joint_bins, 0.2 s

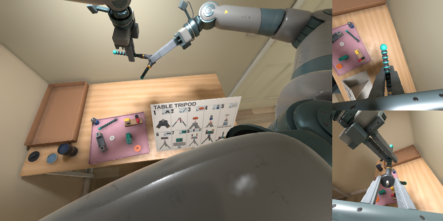R joints 80 63 -87 108 -45 46 -29, 575 -172 1222, 7 86 -50, 79 -36 -50, 40. L joints 113 4 -112 92 98 -67 148, 623 -87 1221, 25 -3 -97, 85 -47 23, 14. Torso joints 904. Base. Camera 117 -29 1611, 44 -19 -87, -40 -92 0

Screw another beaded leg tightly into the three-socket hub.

128 128 128 128 128 128 128 62 129 130 126 135 118 134 138 18 128 128 128 128
